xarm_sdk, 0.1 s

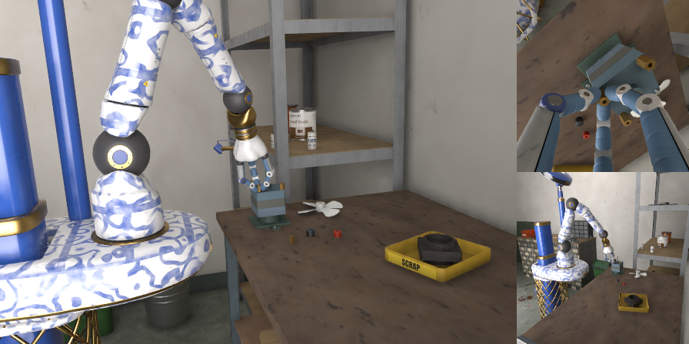R 390 215 119, 20 20 -96, 88 38 27, 8, tips 0 -11 146, 11 5 147, -10 7 147. Base. Camera 117 -959 420, 22 95 -21, 97 -24 -5
arm.set_servo_cartesian([389.9, 214.8, 118.9, 164.2, -5.9, 114.9])
arm.set_gripper_position(47)
arm.move_thumb(0.0, -11.3, 145.8)
arm.move_index(10.6, 5.4, 147.2)
arm.move_middle(-10.3, 7.2, 146.6)
base.move(0.0, 0.0, 0.0)

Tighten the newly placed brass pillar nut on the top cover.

arm.set_servo_cartesian([389.9, 214.8, 118.7, 169.1, -12.8, 85.0])
arm.set_gripper_position(0)
arm.move_thumb(0.0, -2.2, 141.7)
arm.move_index(-4.5, -0.5, 138.0)
arm.move_middle(3.0, -4.2, 137.2)
